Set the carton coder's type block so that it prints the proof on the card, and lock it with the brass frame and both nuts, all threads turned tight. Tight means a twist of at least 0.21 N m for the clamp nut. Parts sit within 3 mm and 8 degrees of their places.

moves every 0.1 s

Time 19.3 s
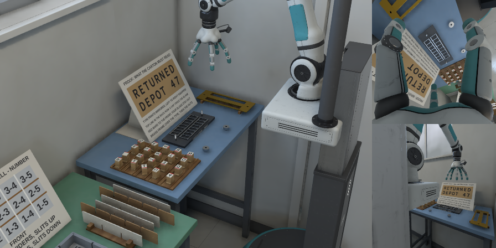C531 R520722766500600500453500412158t500410647i585472647m553573647r447573647l415472647e592615709

R502499500
Ri502499499l498499499
Ri510497495l490497495
Ri519494489l481494489
R501499500i518494489l482494489
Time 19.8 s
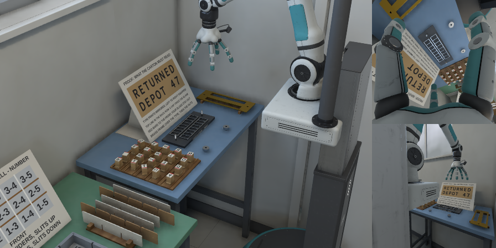C531 R520722766500600500453500412158t500410647i598468640m553573647r447573647l402468640e592615709

Ri516495489l484495489
Ri512496491l488496491
hold
hold
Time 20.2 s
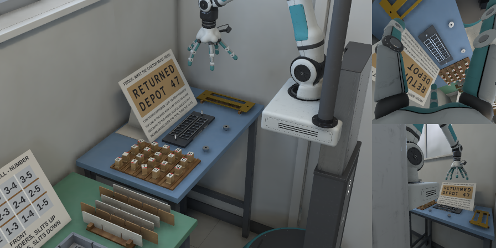C531 R520722766500600500453500412158t500410647i612464630m553573647r447573647l388464630e592615709

hold
B502505500
B507517500
B512531500
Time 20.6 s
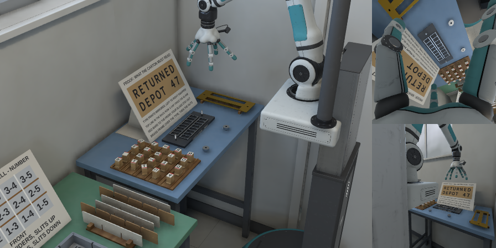C531 R519722765500600500453500412158t500410647i613463629m553573647r447573647l387463629e590615707

R497500496 B516541500
B517543500
B514537500
B509523500
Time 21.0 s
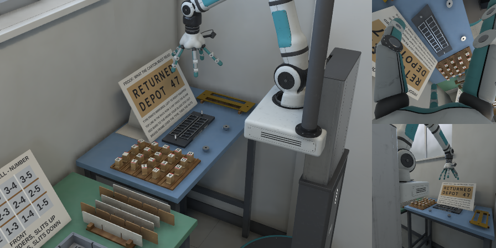C531 R502723750501600500453501412158t500410647i613463629m553573647r447573647l387463629e576615695

hold
hold
hold
hold
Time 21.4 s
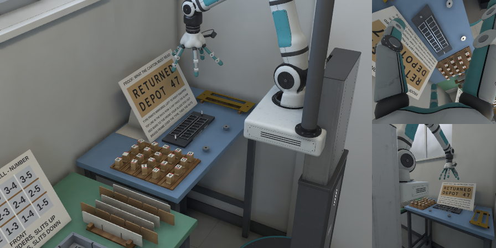C531 R503722751500600500453500412158t500410647i613463629m553573647r447573647l387463629e575615694

hold
hold
hold
hold
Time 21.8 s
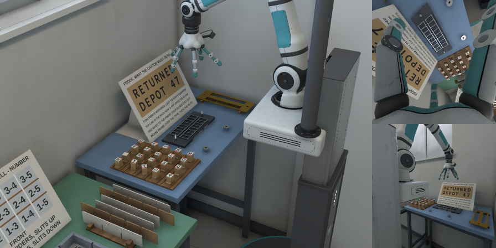C531 R502722750500600500453500412158t500410647i613463629m553573647r447573647l387463629e574615694

hold
R501503500e500504500
R501511500e500512500
R501519500e500519500
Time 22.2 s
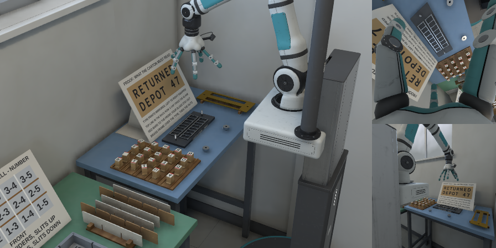C531 R502725750500600500453500412158t500410647i613463629m553573647r447573647l387463629e574618694

R502522500e500522500
R502521500e500522500
R501516500e501519499
R501507500e501511499
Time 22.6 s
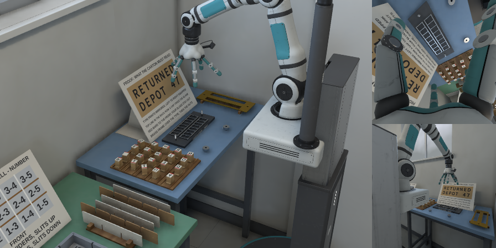C531 R502734750500600500453500412158t500410647i613463629m553573647r447573647l387463629e574627694

hold
R502499500
hold
hold
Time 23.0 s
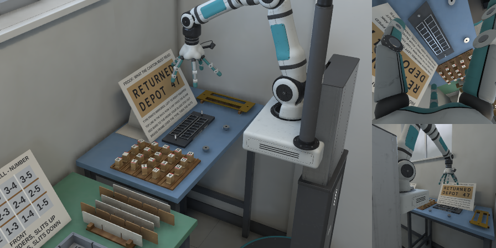C531 R502734750500600500453500412158t500410647i613463629m553573647r447573647l387463629e574627693

R500500496t500501500m499499500r501499500
R498501492t500505500m497496500r503496500
R496501489500501500500t500508500m496494500r504494500
R494501486500503500500t500510500m495492500r505492500
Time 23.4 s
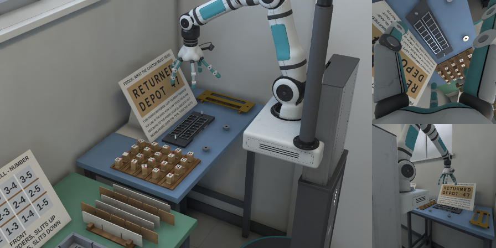C531 R501735747500600500452500412151t500417647i613463629m549567647r451568647l387463629e574627693

R493501483500504500500t500510500m494492500r506492500
R492502481500505500500t500508500m494492500r506492500
R491502479500506501500t500506500m494492500r506492500
R491503478500507501500t500505500m494491500r506491500
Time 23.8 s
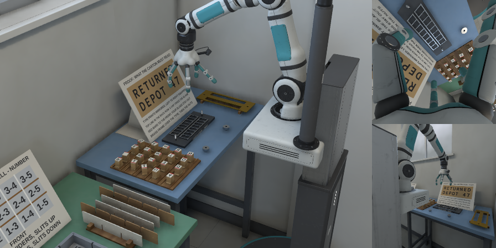C531 R496736738500600500445500417127t500427647i613463629m542557647r458557647l387463629e574627691

R491503477500507500500t500506500m494491500r506491500
R490503477499508500500t500507500m494491500r506491500
R490503477499508500500t500507500m493491500r507491500
R490503477500508501500t500508500m494492500r506492500
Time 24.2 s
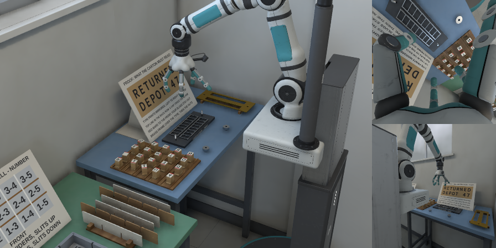C531 R491738728501600500435501424104t500435647i613463629m534547647r466547647l387463629e572627689

R490502477500508501500t500508500m497497500r503497500
R491502477500508500500t500508500m498497500r502497500
R491503477499507500500t500508500
R490503477499507501500t500504499i499500501m495493499r505493499l501500501
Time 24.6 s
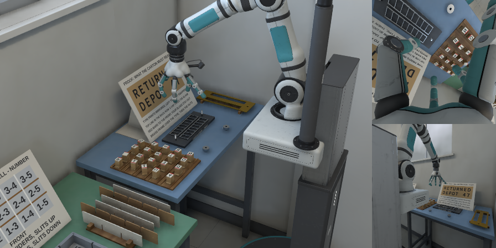C531 R487739719500600500428501431093t500444647i613463629m532544647r468544647l387463629e570627687

R490502477500508501500t500500499i500501500m499499500r501499500l500501500
R491502477500508500500t500502500i500501500m499499500r501499500l500501500
R491503477499507500500t500501500i500500499m502503500r498503500l500500499
R491503478499506500500i503499497l497499497
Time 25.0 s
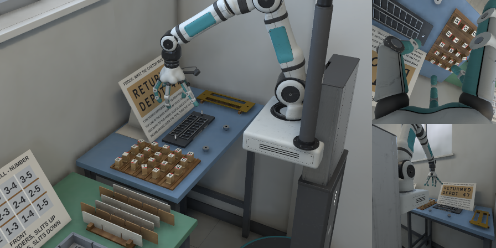C531 R482741707500600500419500441089t500447646i610465632m531542647r469542647l390465632e568628685

R491502480500506501500
R493501482500505501500i504498496l496498496
R495501485500503500500
R495501488499502500500i502499498
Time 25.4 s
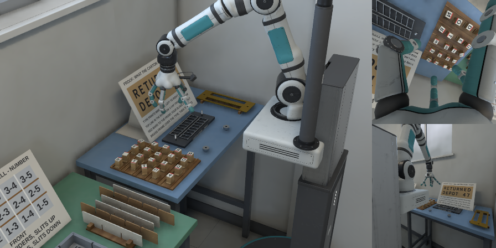C531 R478742700500600501416500446091t500447646i612463630m531543647r469543647l388463630e565629683

R496501491i501500499l499500499
R498500493500501500500
hold
R501499499
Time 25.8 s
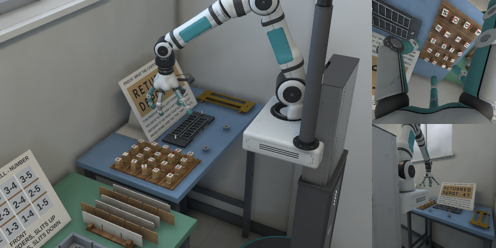C531 R477742697500600500415500447091t500447646i613463629m531543647r469543647l389464631e564629682

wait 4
R503498501
hold
hold
hold
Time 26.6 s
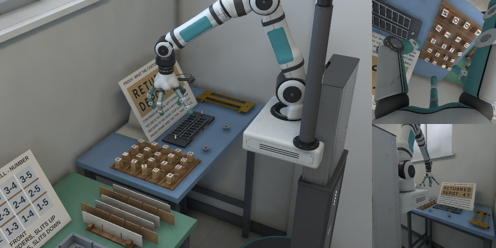C531 R477742697500600500415500447091t500447646i613463629m531543647r469543647l389464631e564629682

R503506499500504501500t500503500m498497500r502497500
R505513498500508501500t500507500m496494500r504494500
R506516498501514501500t500510500m494492500r506492500
R507516498501519502500t500511500m493491500r507491500
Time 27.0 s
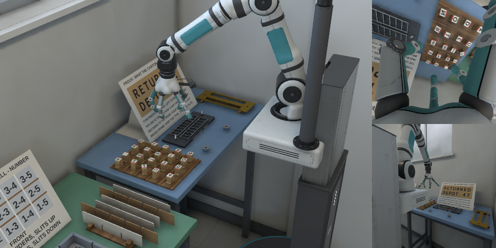C531 R478747697499600501409500458079t500453646i613463629m528538647r472538647l389464631e564629682

R507517498502522502500t500511500m493491500r507491500
R507518497502525502500t500511500m493490500r507490500
R507519497503528502500t500511500m493490500r507490500
R508520497503531502500t500511500m493490500r507490500
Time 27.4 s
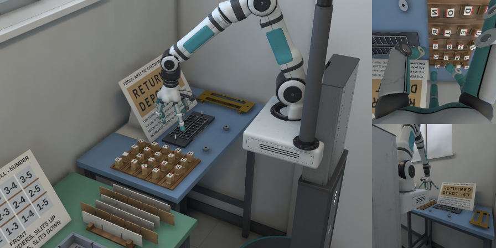C531 R481755695498600505400498494051t500467646i613463629m520527647r480527647l389464631e562630682

R508521496503532502500t500503500m498498500r502498500
R507521497504532501500t500508497i497501502m495494497r505494497l500500499
R507521497504532500500t500501500i499500500m499498500r501498500l498499498
R507521497503532501500t500503500m498496500r502496500l498499498
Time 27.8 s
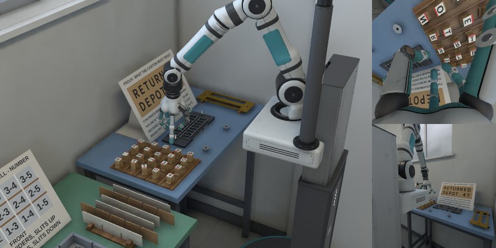C531 R483765694500599511409496541035t500475645i611464630m515521646r485521646l390464632e557632680

R507521497503531500500i502499499m500500501r500500501
R507519497503529500500t500510496i500500501m494492496r506493496l500500499
R506517497503526499500t500500501i501500500m499499500r501499500l499500499
R505516498503524499500t500501500i499500501m499498500r501498500
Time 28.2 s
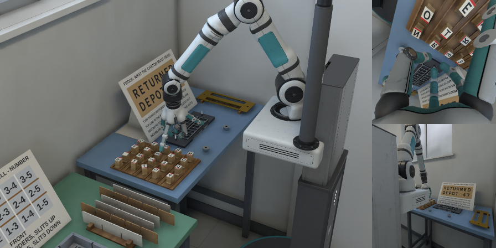C531 R486773693506599514432493573026t500480644i613463629m513517645r487518645l390464631e550636680

R504517498502520499500t500507497i497501502m496494497r504494497l500500499
R504518499501516499500t500499501i500500499m501502501r499501501l496499496
R503517499501510500500i501500499l496499496
R502514500l496499496
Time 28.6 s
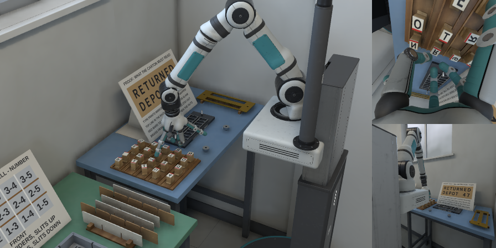C531 R487781692512598515454492589023t500481645i611464630m512516645r488516645l391465633e543640680

R502507500l496499496
hold
hold
hold
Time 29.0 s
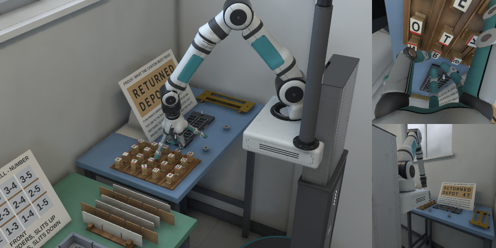C531 R487784692511598515455492589031t500477646i613463629m514519646r486519646l390465632e542641680

R502505501500501500500
R502511501
R502515500
R502515500
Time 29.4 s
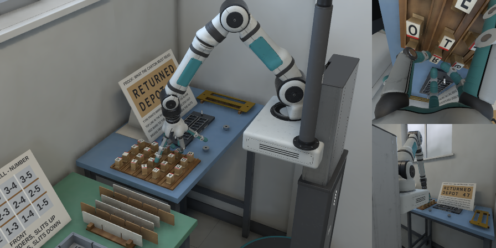C531 R488789692512598515456492590031t500477647i613463629m514519646r486519646l390465632e539643680

R501511500
R501507501t500502500m499499500r501499500l497499497
Rt500505500m497496500r503496500
hold
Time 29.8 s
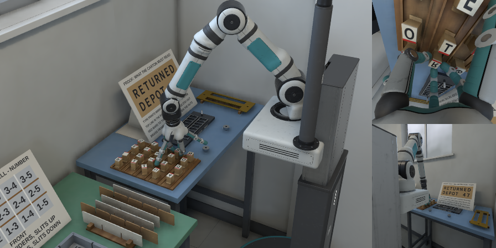C531 R487792692512598515456492589028t500479647i613463629m513518646r487518647l390465632e537645680

Rt500505500m497496500r503496500
Rt500505500m497496500r503496500
Rt500505500m497496500r503496500
Rt500500499m501500500r503496500
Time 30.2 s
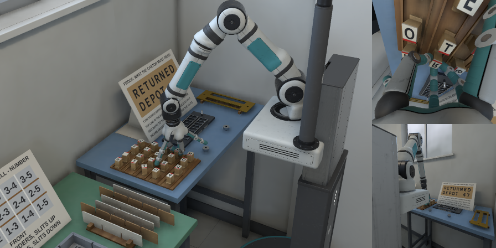C531 R487792692512598515456492589019t500483648i613463629m510515648r490513647l390465632e537645680

Rt500504498i499500501m498497498r502498498
Rt500507496i495501504m496494496r503496497l500499500
Ri494502505l504501503
Ri494502505l506502505
